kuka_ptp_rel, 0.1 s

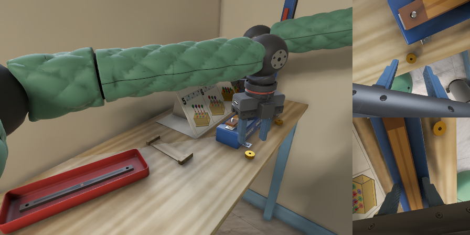R joints 104 31 -108 88 102 -80 104, 873 -110 75, 0 0 -100, -77 -64 0, 44. L joints 92 25 -90 104 91 -90 82, 717 -47 69, 0 0 -100, 6 -100 0, 51. Torso joints 454. Camera 304 197 369, 88 -10 -47, -13 -99 -5

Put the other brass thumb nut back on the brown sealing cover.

R: PTP_REL {A1 0.40, A2 0.70, A3 0.38, A4 0.11, A5 0.28, A6 -0.73, A7 -3.55}
